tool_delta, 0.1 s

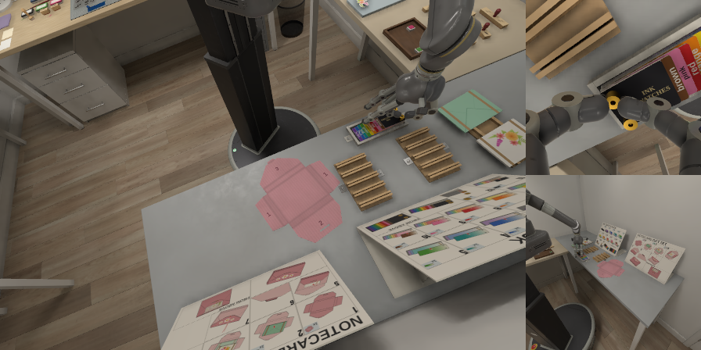R 346 673 486, 1 100 0, -97 1 26, 7, tips 0 -16 158, 30 106 171, 0 14 161, -30 104 172. Base. Camera 1516, -14 90 41, 99 16 0

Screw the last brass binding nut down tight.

R498500500499500549493t500503498i500500500m500495498r500500500 B500500500
